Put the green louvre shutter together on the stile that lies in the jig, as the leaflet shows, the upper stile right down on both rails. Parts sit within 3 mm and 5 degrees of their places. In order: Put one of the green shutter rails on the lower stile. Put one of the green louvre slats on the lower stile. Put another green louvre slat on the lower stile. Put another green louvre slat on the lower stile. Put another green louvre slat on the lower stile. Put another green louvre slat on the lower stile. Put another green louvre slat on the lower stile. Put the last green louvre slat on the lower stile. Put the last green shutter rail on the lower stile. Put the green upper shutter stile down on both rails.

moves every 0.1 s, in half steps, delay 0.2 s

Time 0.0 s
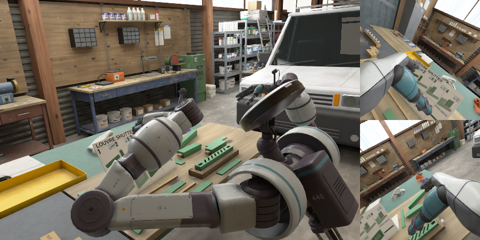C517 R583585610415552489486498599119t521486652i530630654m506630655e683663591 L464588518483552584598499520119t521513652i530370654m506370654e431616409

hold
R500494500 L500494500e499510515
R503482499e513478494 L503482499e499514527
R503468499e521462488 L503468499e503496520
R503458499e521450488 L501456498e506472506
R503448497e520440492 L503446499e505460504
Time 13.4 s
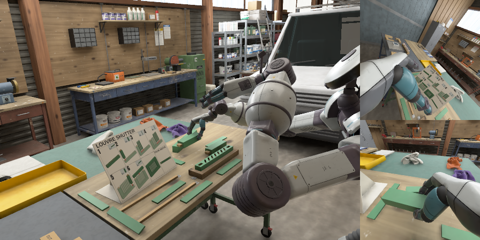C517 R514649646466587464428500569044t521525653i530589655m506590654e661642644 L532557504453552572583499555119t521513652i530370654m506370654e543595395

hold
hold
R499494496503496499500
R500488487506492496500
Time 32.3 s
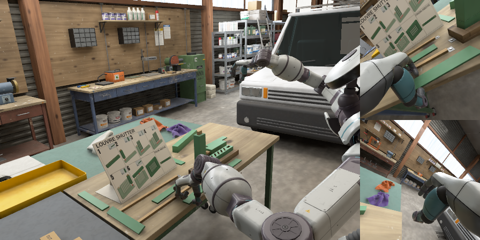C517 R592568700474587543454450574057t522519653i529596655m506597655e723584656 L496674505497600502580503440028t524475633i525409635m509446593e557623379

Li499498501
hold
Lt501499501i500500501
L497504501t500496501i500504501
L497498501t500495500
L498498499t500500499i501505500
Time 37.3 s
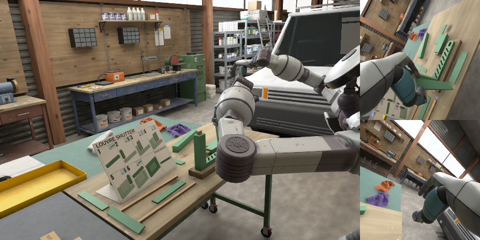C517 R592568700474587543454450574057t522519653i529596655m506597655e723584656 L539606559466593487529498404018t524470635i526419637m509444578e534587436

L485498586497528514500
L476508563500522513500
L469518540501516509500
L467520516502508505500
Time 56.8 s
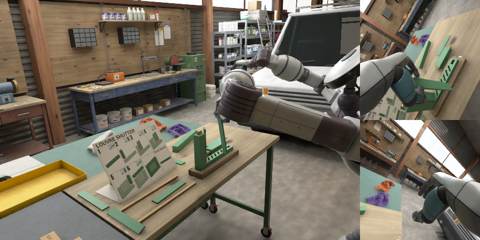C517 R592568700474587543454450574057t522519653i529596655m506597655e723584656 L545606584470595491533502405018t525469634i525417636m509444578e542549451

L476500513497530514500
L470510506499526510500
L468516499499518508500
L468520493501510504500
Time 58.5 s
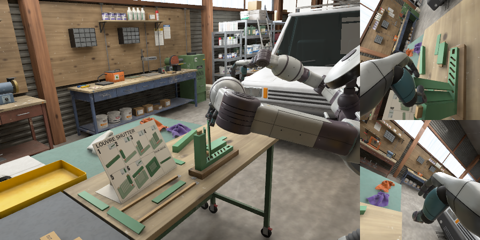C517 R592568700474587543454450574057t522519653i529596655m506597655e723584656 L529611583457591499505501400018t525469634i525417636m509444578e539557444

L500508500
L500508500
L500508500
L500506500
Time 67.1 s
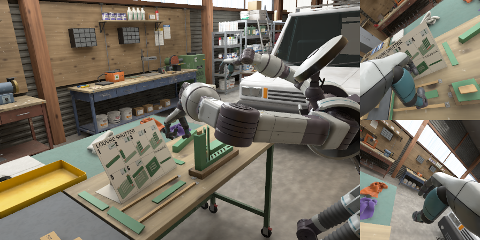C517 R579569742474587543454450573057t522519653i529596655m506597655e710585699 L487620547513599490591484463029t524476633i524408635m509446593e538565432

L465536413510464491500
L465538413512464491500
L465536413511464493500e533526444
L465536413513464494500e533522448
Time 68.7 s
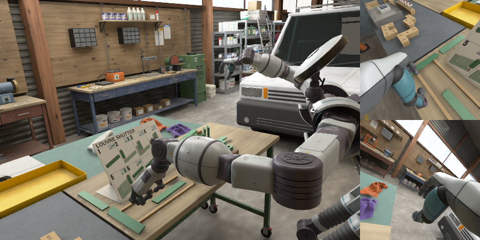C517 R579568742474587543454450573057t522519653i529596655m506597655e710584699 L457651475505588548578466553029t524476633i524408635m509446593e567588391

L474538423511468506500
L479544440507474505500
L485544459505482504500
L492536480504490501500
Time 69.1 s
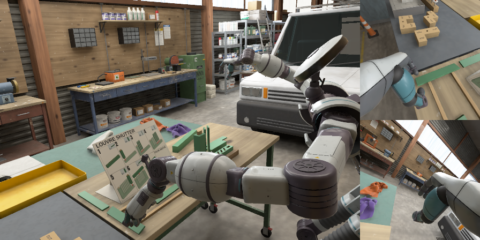C517 R579568742474587543454450573057t522519653i529596655m506597655e710584699 L451659459491583555565463566029t524476633i524408635m509446593e572590387

L498526493
L500512500
hold
hold
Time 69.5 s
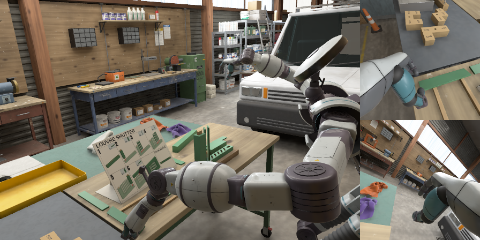C517 R579568743474587543454450573057t522519653i529596655m506597655e710584699 L450665456488582556562462568029t524476633i524408635m509446593e572591387

L497506508498498499500
L495514513
L493524519496498499500
L495528520496496499500
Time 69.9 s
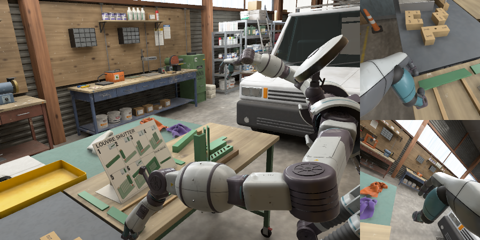C517 R579568742474587543454450573057t522519653i529596655m506597655e710584699 L449666458488582555562462569029t524476633i524408635m509446593e571591388

L496524518
L497518514
L499512508e494496504
L502512505e494494504
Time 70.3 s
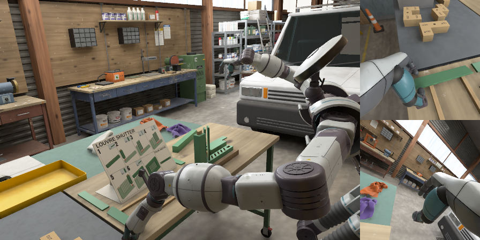C517 R579568743474587543454450573057t522519653i529596655m506597655e710584699 L448671461487584554560464571029t524476633i525408635m509446593e567592391

L501512504
Li500501501
hold
L501512504503502497500
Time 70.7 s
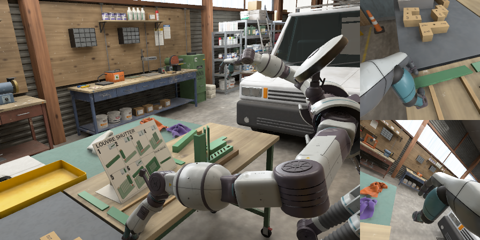C517 R579568742474587543454450573057t522519653i529596655m506597655e710584699 L448671461486584553560465572029t524476633i525407634m509446593e567591391

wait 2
L501504504t500499500i500502501
L501498504t500496500i500505501
L501498503t500495500i500505500
Lt500495500i501506500
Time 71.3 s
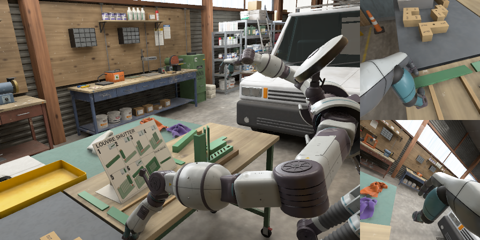C517 R579568743474587543454450573057t522519653i529596655m506597655e710584699 L448671462487584553561464571026t524474633i525410636m509446593e567591391

Li501506500
Lt500498500i501505500
Lt500498500i501506500
Lt500501499i500502499
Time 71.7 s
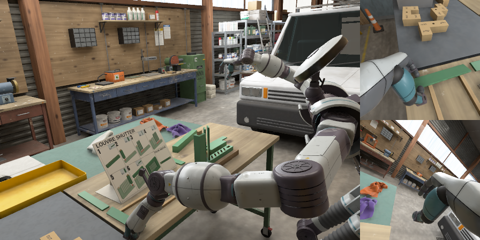C517 R579568742474587543454450573057t522519653i529596655m506597655e710584699 L448671462488583554561463571018t524470634i526417636m509446593e567591391

L500496500t501496498i501506497m500500497
L500492500497500497500t501491497i502509496m500501496
L497484501494500494500t501489496i502510495m500500496
L495476502493500491500t500488496i502513495m500500496
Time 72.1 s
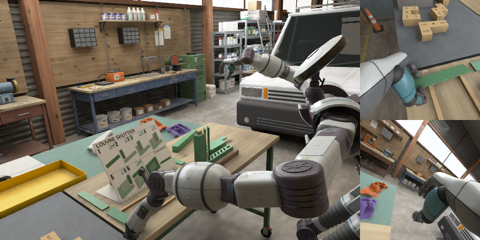C517 R579568742474587543454450573057t522519653i529596655m506597655e710584699 L449670462489584553560463571018t525470634i526418636m509446590e567591391

L494464504488500485500m500500496
L494454506483500481500m500500496
L490444511480500478500m500500496
L486440514479500476500
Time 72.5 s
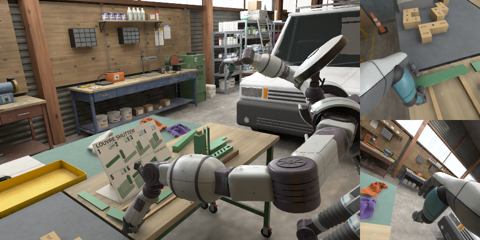C517 R579568742474587543454450573057t522519653i529596655m506597655e710584699 L448663462497589546556463574017t524469634i526418636m509446585e562588395

L481436517479502476500m500500496e443462560
L476434519480502478500e442460569
L474432525483500481500e448460569
L474434525486500486500t501488495m500498498
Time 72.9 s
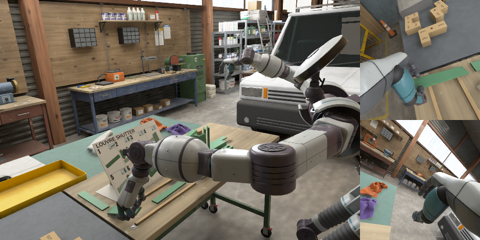C517 R579568742474587543454450573057t522519653i529596655m506597655e710584699 L445650465512593533551465579017t524470635i526418636m509446580e551581407

L476430521489500490500
L479426516
L485422514497500497500
L490424509e492470523
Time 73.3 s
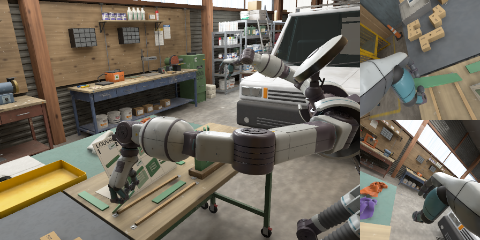C517 R579569743474587543454450573057t522519653i529596655m506597655e710584699 L440635469520594527548467581018t525469635i526418636m509444578e543575419

L492426510e492464523
L491432507
L494448506
L495468502
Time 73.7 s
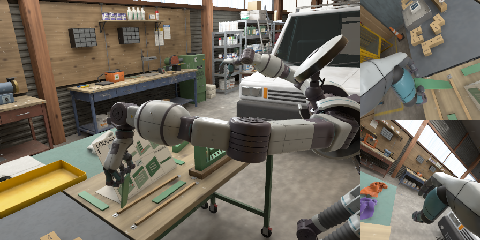C517 R579568742474587543454450573057t522519653i529596655m506597655e710584699 L438619471520594526547467582018t525469634i526418636m509444578e541568423

L497484501
hold
hold
hold
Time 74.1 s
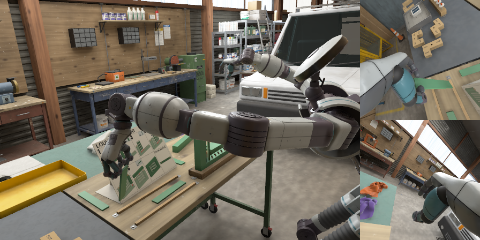C517 R579568742474587543454450573057t522519653i529596655m506597655e710584699 L438615471520594526547467582018t525469634i526418636m509444578e541567425

L509500503498506499500t501485493i502515493
L523498506498510499500i502516493
L543496511498516499500
L563496514496524499500
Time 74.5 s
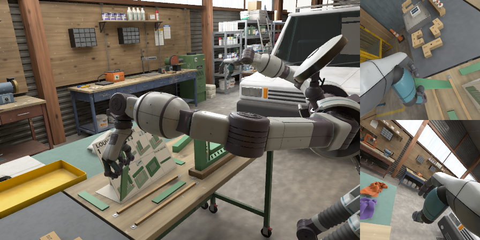C517 R579569743474587543454450573057t522519653i529596655m506597655e710584699 L440615472522595524550468580018t525469634i526418636m509444578e542567423

L580494520494532498500e534500451
L589492525492536497500e536494453
L594492529493538495500
L593492531493538495500
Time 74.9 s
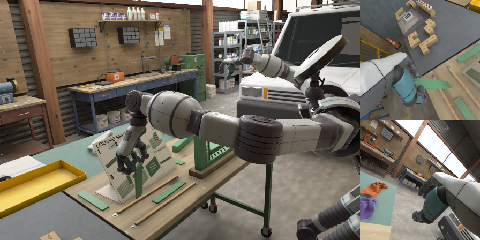C517 R579568742474587543454450573057t522519653i529596655m506597655e710584699 L456614476526596515567471569018t525469634i526418636m509444578e549567413

L591492530495538496500
L591494532495536496500
L588492533492536497500e523494476
L587492537492538497500
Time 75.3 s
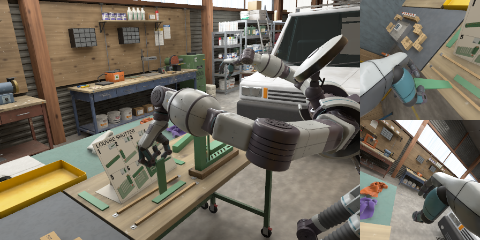C517 R579568743474587542454450573057t522519653i529596655m506597655e710584699 L476612482529596502583474549018t525469634i525418636m509444578e555568405

L583492540494538498500
L580494543494538500500
L578492544494538500500
L575492546494538500500
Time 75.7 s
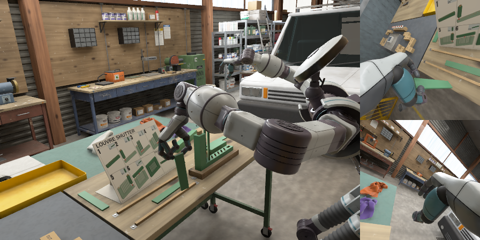C517 R579568743474587543454450573057t522519653i529596655m506597655e710584699 L494611490526596487594478525018t525469634i525418636m509444578e558568402

L574492549494538500500e501482504
L570492554494538500500
L565492557495538502500
L562494558495538502500
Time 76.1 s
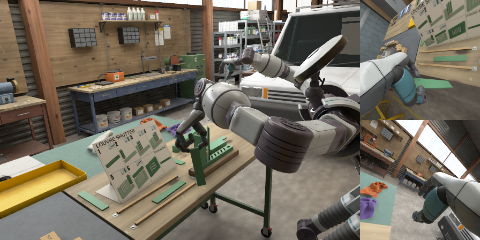C517 R579568742474587543454450573057t522519653i529596655m506597655e710584699 L510609499519595475598480499018t525469634i525418636m509444578e558565403

L559494561495536502500
L556494564495536502500e480472531
L550492569497538503500t499485493e479472535
L547492572496538505500e476472538
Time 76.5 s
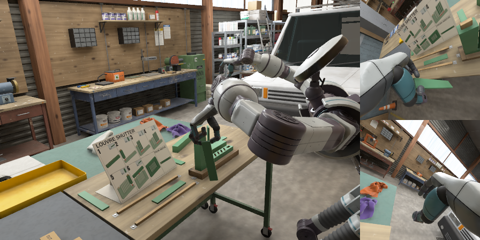C517 R579568742474587543454450573057t522519653i529596655m506597655e710584699 L522608512508594467595483473018t525469634i525418636m509444578e554561408

L544494573498538506500e475474548
L541494576499536504500e474472550
L538494579499536504500
L535492582498538506500
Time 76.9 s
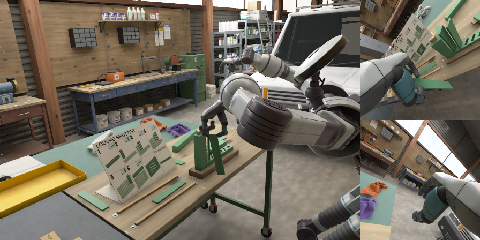C517 R579568742474587543454450573057t522519653i529596655m506597655e710584699 L531606528494593464584485448018t524469634i525417637m509444578e549555418

L532494583500538506500
L527494586500538506500e474478561
L524494587500538506500e476478562
L524494589502538507500e477482564
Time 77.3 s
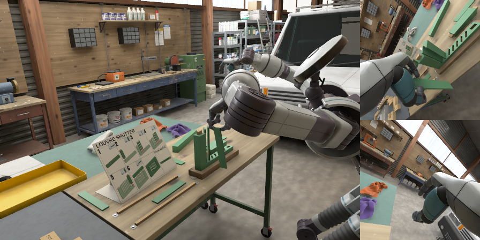C517 R579568743474587543454450573057t522519653i529596655m506597655e710584699 L538605546479591466567488427018t524469634i525417637m509444578e542550432

L521494592502538507500e476490563
L516494593502538507500e477494566
L514496594502538505500e478498562
L514494594504538506500e481500561
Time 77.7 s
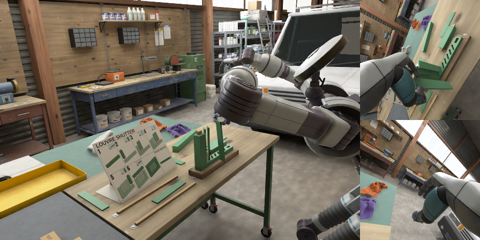C517 R579568742474587543454450573057t522519653i529596655m506597655e710584699 L542603565465590473544491411018t524469634i525417637m509444578e537546447

L510502591504536506500e481506559
L504510584504534506500e481514553
L494516566504528506500
L484522545505522504500
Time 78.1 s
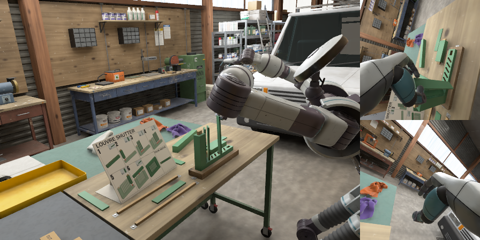C517 R579568743474587543454450573057t522519653i529596655m506597655e710584699 L544604585455588485519493402018t524469634i525417637m509444578e533547460

L476522519504514501500
L471520503
L474512495502502501500
L483508494
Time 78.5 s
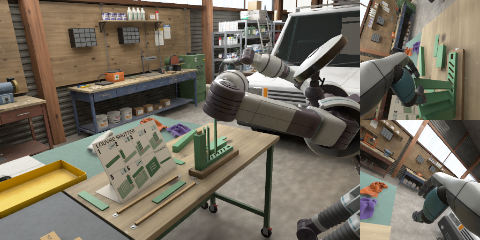C517 R579568742474587543454450573057t522519653i529596655m506597655e710584699 L539608591452587491509495401018t524469634i525417637m509444578e531552462

hold
hold
hold
L496506499
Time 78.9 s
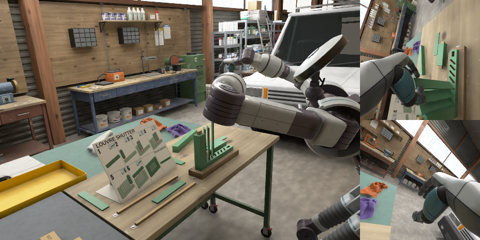C517 R579568742474587543454450573057t522519653i529596655m506597655e710584699 L537609590452587492508495400018t524469634i525417637m509444578e531554460

L492512497
L492512497
L496510499
L498510499
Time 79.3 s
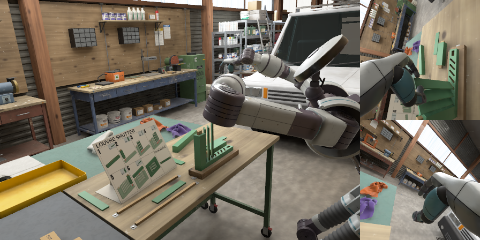C517 R579568742474587543454450573057t522519653i529596655m506597655e710584699 L536611590452587492508495400018t524469634i525417637m509444578e530555459

L500510500
L500508500e501498498
L500508500
hold
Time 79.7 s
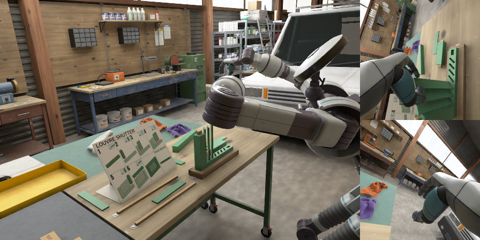C517 R579568743474587543454450573057t522519653i529596655m506597655e710584699 L536613590452587492508495400018t524469634i525417637m509444578e530556459

hold
hold
L499502497503500499500
L500504494
L499506491504498499500
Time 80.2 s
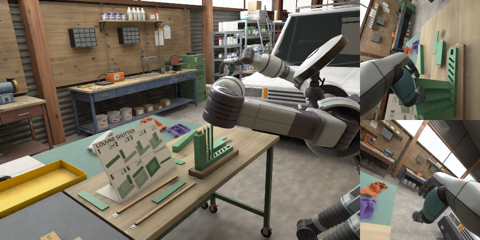C517 R579568743474587543454450573057t522519653i529596655m506597655e710584699 L536613590452587492508496400018t523469634i525417637m509444578e530556459

L497510490504498499500
L498514493503498499500
L499516496503500499500
L500514500
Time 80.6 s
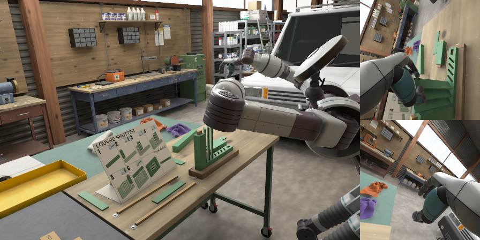C517 R579568742474587543454450573057t522519653i529596655m506597655e710584699 L535616588453588494510498400018t524469634i525417637m509444578e530559456

L500512500
hold
hold
hold
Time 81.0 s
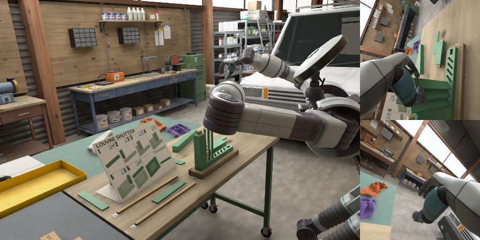C517 R579568742474587543454450573057t522519653i529596655m506597655e710584699 L536617588453588495509499400018t523469634i525417637m509444578e530560455

hold
L498502499t501492497i502509496
L498500499t501500500i500501500
Lt500501500i500499500
hold
Lt500502500i500498500
Lt500504499i499495499m500501506
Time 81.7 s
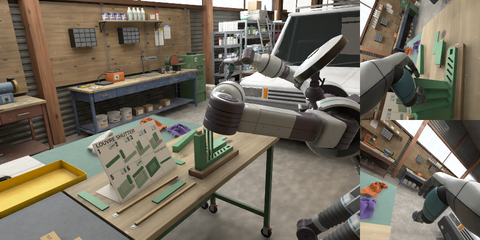C517 R579568743474587543454450573057t522519653i529596655m506597655e710584699 L535617588453588495509499400019t524469634i526417637m509444578e530560455

Lt500507500i499492499m500501507
L500498500t499508505i498491501m500500507
L500494500t498509511i498491507m500500507
L500488500t497509515i497492512m500501506
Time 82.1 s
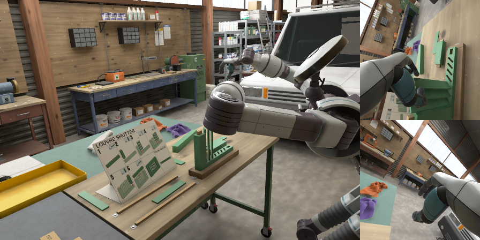C517 R579568743474587543454450573057t522519653i529596655m506597655e710584699 L535617588453588495509499400030t523477635i524409636m509445585e530560455

L502476501t499508513i498494515m500501505
L502462501t500507508i499493511e508474501
L500450500501498498500t502503503e511466498
L492442497499496496500t502501501i500498501m500500501
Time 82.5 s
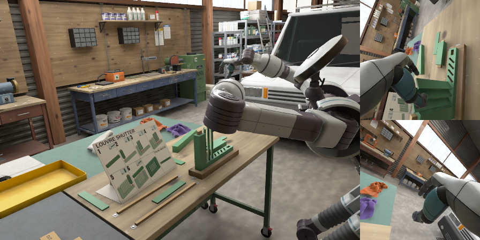C517 R579568742474587543454450573057t522519653i529596655m506597655e710584699 L535612588453588495509499400047t521488652i521397654m509446592e531557455

L468444493498492487500t502500500
L441452488498488480500
L418466480500484475500t498500500
L406480473500480470500e502514475
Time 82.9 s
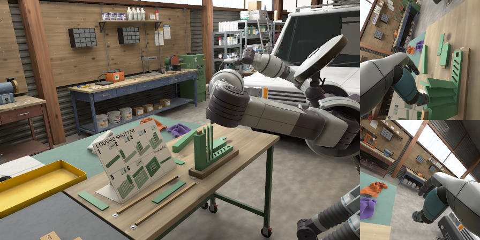C517 R579568743474587543454450573057t522519653i529596655m506597655e710584699 L530600587461592492515497401048t524489653i521395655m509446593e533553453

L408492466501480468500t498500500e502518477
L417500460502480469500e502524471
L427516453504480470500
L438530446504480470500
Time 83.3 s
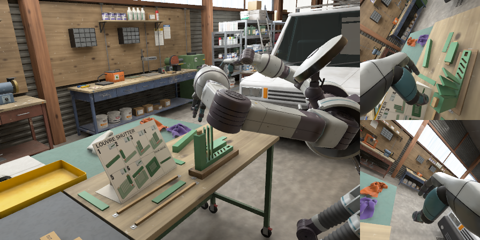C517 R579568743474587543454450573057t522519653i529596655m506597655e710584699 L511598579485598489528493404048t521489653i521395655m509446593e533558447

L452552443503482473500
L465570443504484476500e508546452
L478584443505486479500e513550445
L484590443505486480500e516552444
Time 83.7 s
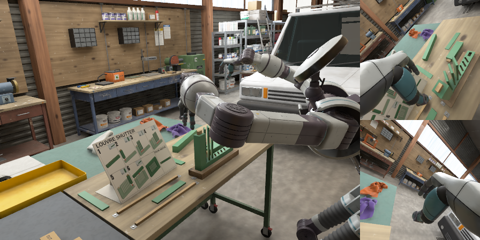C517 R579568742474587543454450573057t522519653i529596655m506597655e710584699 L502609567507599491538489408048t521489653i521395655m509446593e534567438

L490594444504486482500e517554447
L495594443506488483500e520550448
L497594442506488483500e526548445
Re500500500 L498594440506488483500e527548448
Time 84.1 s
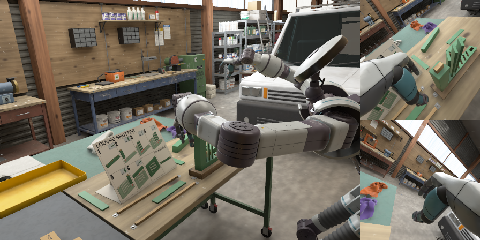C517 R579568742474587543454450573057t522519653i529596655m506597655e710584699 L500629555522598497546487412048t521489653i521395655m509446593e538579427

L500590441506488483500e528544451
L501594443504490482500e526546456
L500574458504492489500e523532466
L502570471503494491500e513528481
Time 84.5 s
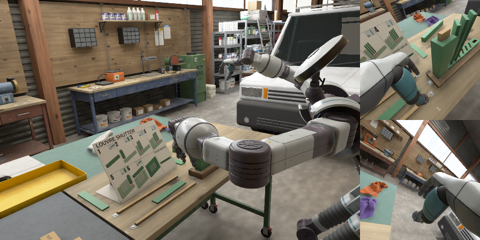C517 R579568742474587543454450573057t522519653i529596655m506597655e710584699 L500648543534594503551485415048t521489653i521395655m509446593e543588416

L501548485
L499528496
L500512500
hold
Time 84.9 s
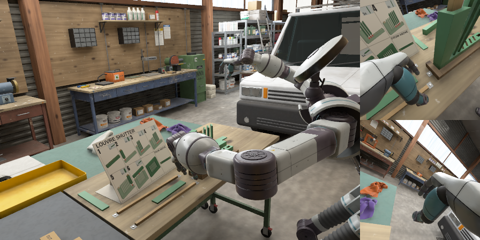C517 R579568742474587543454450573057t522519653i529596655m506597655e710585699 L500659539538592506553484417048t521489653i521395655m509446593e545593414

hold
hold
L497510501
L495522502
L497526501500498500500
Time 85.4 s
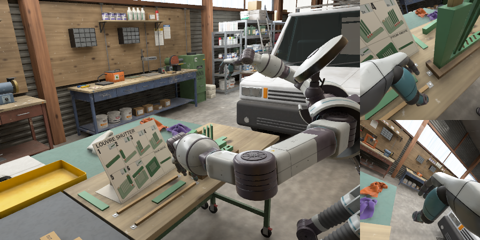C517 R579568742474587543454450573057t522519653i529596655m506597655e710584699 L500660539537593506553484417048t521489653i521395655m509446593e545593414

L500524500
L500520500
L498516499
L495510496
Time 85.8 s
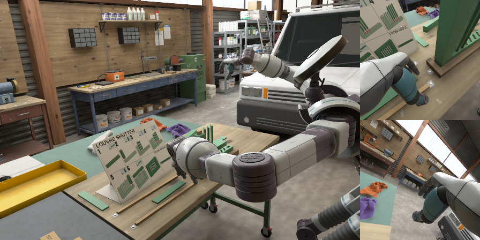C517 R579568743474587543454450573057t522519653i529596655m506597655e710585699 L500665539538593506553484417048t521489653i521395655m509446593e545596414

L493506491
L487502483
L480500474e508498490
L476498471e508496490
